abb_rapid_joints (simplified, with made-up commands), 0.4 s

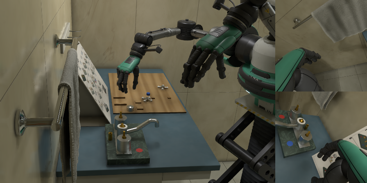R joints 98 85 -89 112 90 -52 5, 507 -327 154, -1 5 -100, 93 38 1, 47, tips 15 16 124, 24 78 126, 6 78 125, -10 40 66, -22 39 59. L joints 99 40 -45 93 62 -108 37, 560 206 402, 0 0 -100, -100 0 0, 96, tips 15 12 123, 21 -106 124, 4 -106 125, -13 -107 122, -28 -104 102. Torso joints 212. Base. Camera 1053 780 669, -43 -81 -39, -89 45 5
T_ROB_R: MoveAbsJ [98.3,85.2,-88.9,111.6,89.6,-52.4,5.4], v10, fine, tool0;
T_ROB_R: g_MoveTo 47.1;
T_ROB_R: Set_thumb [14.7,15.5,124.4];
T_ROB_R: Set_index [23.8,77.6,125.7];
T_ROB_R: Set_middle [6.1,77.7,125.3];
T_ROB_R: Set_ring [-9.8,40.0,66.4];
T_ROB_R: Set_little [-21.6,38.8,59.4];
T_ROB_L: MoveAbsJ [99.2,39.8,-45.4,92.6,61.9,-107.9,37.2], v10, fine, tool0;
T_ROB_L: g_MoveTo 96.0;
T_ROB_L: Set_thumb [15.1,12.0,123.1];
T_ROB_L: Set_index [21.1,-105.7,124.2];
T_ROB_L: Set_middle [4.0,-106.2,125.3];
T_ROB_L: Set_ring [-12.5,-106.9,121.5];
T_ROB_L: Set_little [-28.1,-104.4,102.2];
Set_torso [212.1];
Set_base [0.0,0.0,0.0];

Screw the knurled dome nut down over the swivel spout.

T_ROB_R: MoveAbsJ [95.2,88.1,-87.6,101.1,114.4,-59.9,-43.3], v150, fine, tool0;
T_ROB_R: g_MoveTo 47.8;
T_ROB_R: Set_thumb [14.9,15.6,124.4];
T_ROB_R: Set_middle [6.2,77.9,125.3];
T_ROB_R: Set_ring [-9.8,40.1,66.7];
T_ROB_R: Set_little [-21.4,39.1,59.3];
